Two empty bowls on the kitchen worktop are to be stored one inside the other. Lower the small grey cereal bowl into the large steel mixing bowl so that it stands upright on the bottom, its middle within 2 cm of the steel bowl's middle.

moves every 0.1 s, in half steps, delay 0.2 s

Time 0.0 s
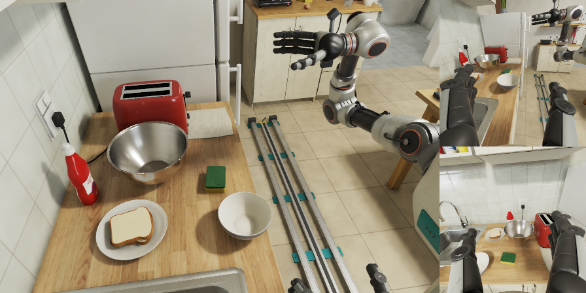C541 R544581438401507485485499599126t500425645i523574647m500574647r477574647e609653478 L545620302470507595595510529126t500576645i523426647m500426647r477426647e595687219

hold
B500498504
B500493516
B500487531
B500481545
B499476556
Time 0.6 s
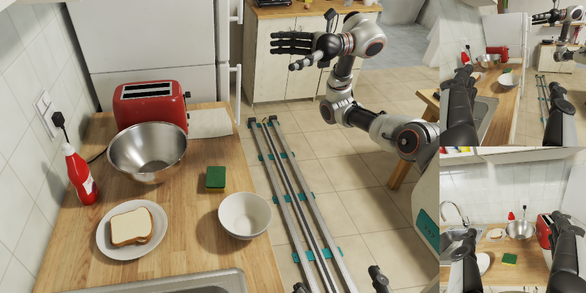C541 R540581435402507482482499598126t500425645i523574647m500574647r477574647e606653478 L546620300467507594594510532126t500576645i523426647m500426647r477426647e597687219

B497472564
B496470569
B495469571
B493471568
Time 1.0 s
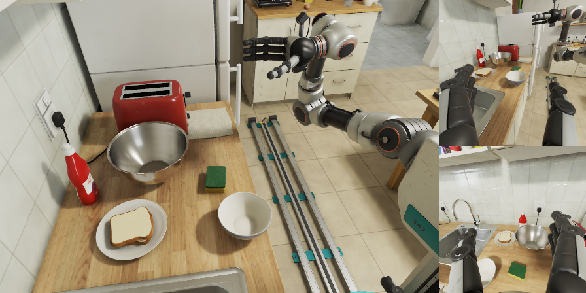C541 R522581424407507465465499594126t500425645i523574647m500574647r477574647e582653478 L551620292451507587587510548126t500576645i523426647m500426647r477426647e615687221

B492475562
B492479552
B493484540
B496490526
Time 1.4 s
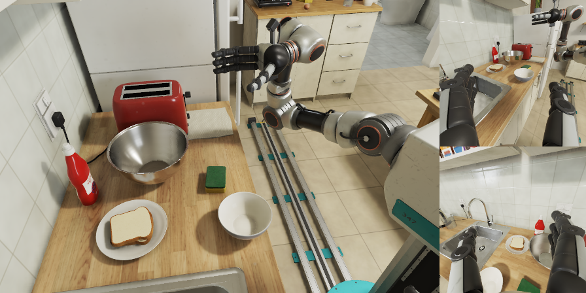C541 R506581409416507447447499585126t500425645i523574647m500574647r477574647e553653473 L562620285434507575575511565126t500576645i523426647m500426647r477426647e639687228

B498496512
hold
hold
hold
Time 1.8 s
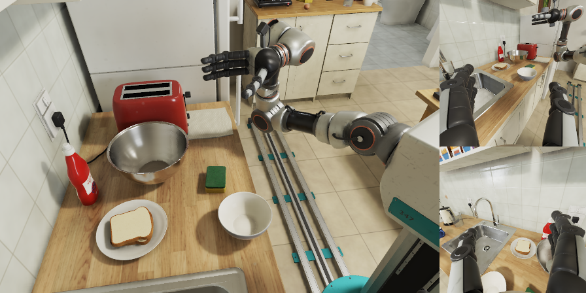C541 R503581403419507441441499581126t500425645i523574647m500574647r477574647e542653469 L566620283429507571571510570126t500576645i523426647m500426647r477426647e649687233

hold
hold
Rt500496498i500504498m500504498r500504498
Rt500487492i500514493m500514493r500514493
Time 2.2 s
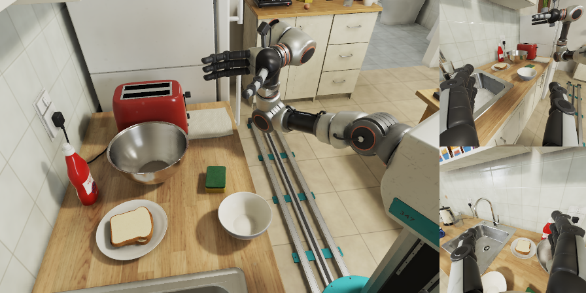C541 R503581403419507441441499581126t500425645i523574647m500574647r477574647e542653469 L566620283430507571571510570126t500576645i523426647m500426647r477426647e649687233

Rt500479485i500522487m500522487r500522487
Rt500477482i500522485m500522485r500522485
Ri500517488m500517488r500517488
Rt500489491
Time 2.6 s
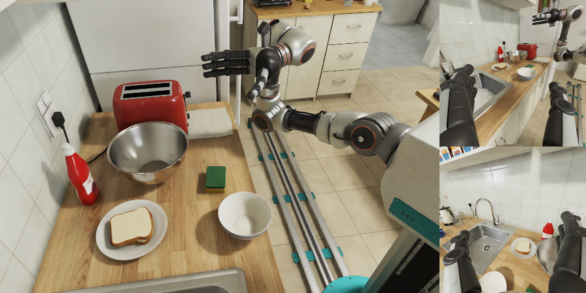C541 R503581403419507441441499581126t500412637i523590638m500590638r477590638e542653469 L566620283430507571571510570126t500576645i523426647m500426647r477426647e649687233

hold
hold
R509502482501502496500t500503502i500497501m500497501r500497501
R519504462505502491500t500503502i500499501m500499501r500499501
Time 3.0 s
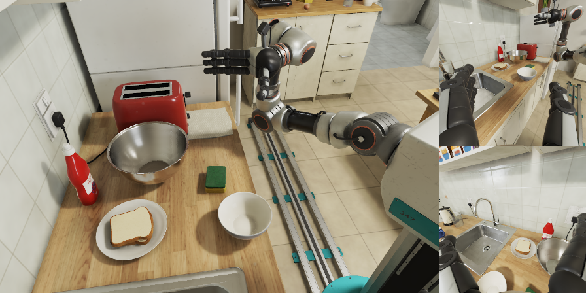C541 R503581403419507441441499581126t500398626i523603629m500603629r477603629e542653469 L566620283430507571571510570126t500576645i523426647m500426647r477426647e649687233

R525514445508504484500t500508506i500497502m500497502r500497502
R530530439510506478500t500503502i500496502m500496502r500496502
R528550444513508473500t500505504i500497502m500497502r500497502
R522566453516508470500t500499500i500500499m500500499r500500499
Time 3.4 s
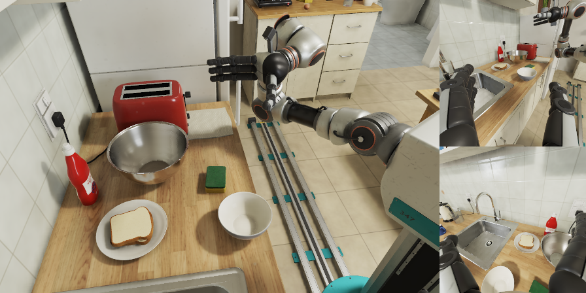C541 R507584394419517444443501582126t500402629i523600631m500600631r477600631e542644473 L566620284430507571571510570126t500576645i523426647m500426647r477426647e649687233

R517572461516508470500t500500501i500499500m500499500r500499500
R514574469517508468500t500507504i500495503m500495503r500495503
R510574474517510468500t500499499i500499500m500499500r500499500
R509574476517510468500
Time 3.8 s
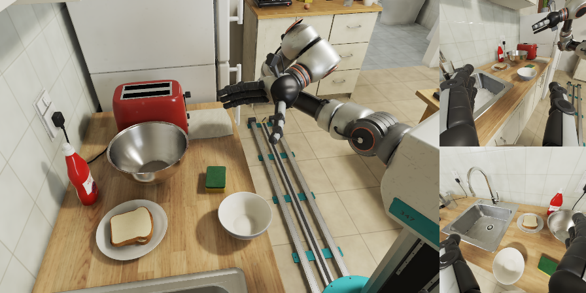C541 R512599384422540453450503586126t500403630i523596632m500596632r477596632e543627476 L566620284430507571571510570126t500576645i523426647m500426647r477426647e649687233

R508574479517508466500i500502499m500502499r500502499
R507576481517508466500t500498499
R506580483517508468500
R506580485514508469500
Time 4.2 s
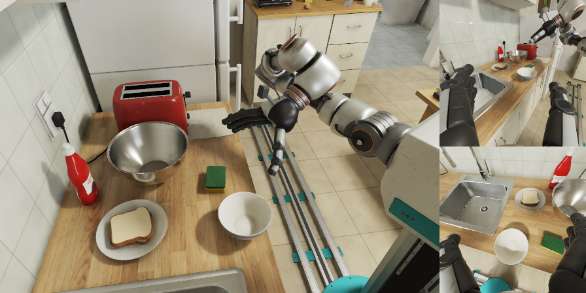C541 R514616379431564465458503590126t500403630i523596633m500596633r477596633e543612476 L566620283430507571571510570126t500576645i523426647m500426647r477426647e649687233

R503580486513508471500e486460475
R503578486513508473500e482464474
R504570489511506476500e482472474
R504560491509504482500
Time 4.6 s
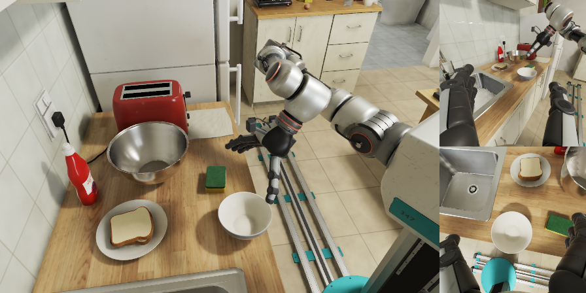C541 R515634376446581478465502594126t500402630i523597632m500597632r477597632e541601472 L566620284430507571571510570126t500576645i523426647m500426647r477426647e649687233

R502546494507504488500
R501534496503502493500
R501518498
R500506500501500498500
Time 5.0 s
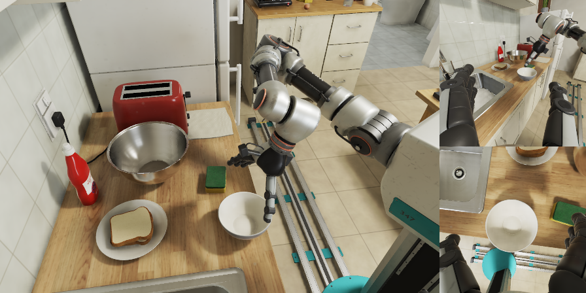C541 R516647375456589486468500595126t500402630i523597632m500597632r477597632e538595466 L566620283430507571571510570126t500576645i523426647m500426647r477426647e649687233

hold
hold
R495512496503500493500t500504503i500497501m500497501r500497501
R490528494504500484500t500506505i500495503m500495503r500495503
